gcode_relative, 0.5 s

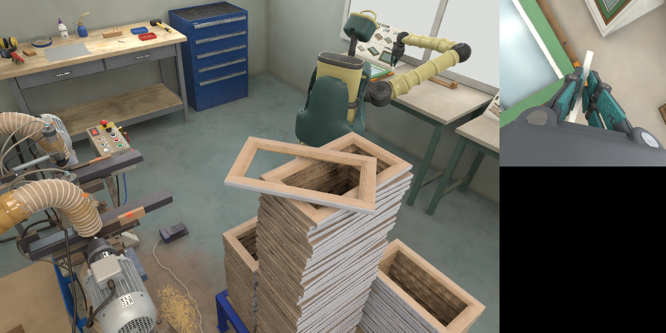R 759 -120 101, 32 16 -93, 38 -92 -3, 10. Base. Camera -2038 -637 1153, 66 43 -62, 55 -84 0

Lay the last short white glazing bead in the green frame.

G91 G1 X-35.3 Y35.2 Z-1.5 A-0.9 B1.0 C-19.6 S0.0
